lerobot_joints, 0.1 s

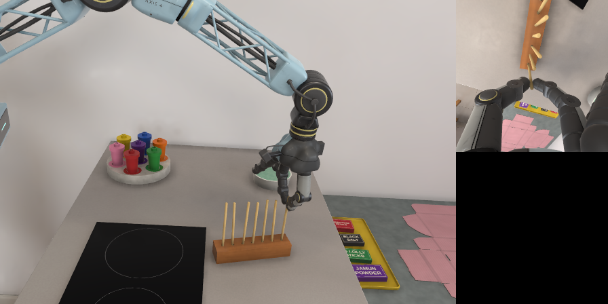R joints 19 53 5 68 0 61 -114, 864 -221 158, -1 7 -100, -12 99 7, 3, tips 0 -15 176, 30 125 157, 0 10 178, -30 125 157. Torso joints 661. Camera 452 -1009 687, 27 86 -43, 96 -27 7
{"j1.pos": 19.2, "j2.pos": 53.3, "j3.pos": 4.6, "j4.pos": 68.0, "j5.pos": 0.2, "j6.pos": 60.6, "j7.pos": -113.6, "grip.pos": 2, "thumb_x.pos": 0.0, "thumb_y.pos": -15.4, "thumb_z.pos": 176.1, "index_x.pos": 30.3, "index_y.pos": 124.6, "index_z.pos": 157.1, "middle_x.pos": 0.0, "middle_y.pos": 10.4, "middle_z.pos": 178.1, "ring_x.pos": -30.3, "ring_y.pos": 124.6, "ring_z.pos": 157.2, "t1.pos": 661.3}

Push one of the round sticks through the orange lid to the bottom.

{"j1.pos": 19.2, "j2.pos": 51.9, "j3.pos": 4.9, "j4.pos": 67.9, "j5.pos": 0.3, "j6.pos": 62.0, "j7.pos": -113.5, "grip.pos": 0, "thumb_x.pos": 0.0, "thumb_y.pos": -8.3, "thumb_z.pos": 172.5, "index_x.pos": 30.3, "index_y.pos": 116.9, "index_z.pos": 163.8, "middle_x.pos": 0.0, "middle_y.pos": -2.1, "middle_z.pos": 172.7, "ring_x.pos": -30.3, "ring_y.pos": 116.2, "ring_z.pos": 164.5, "t1.pos": 661.4}
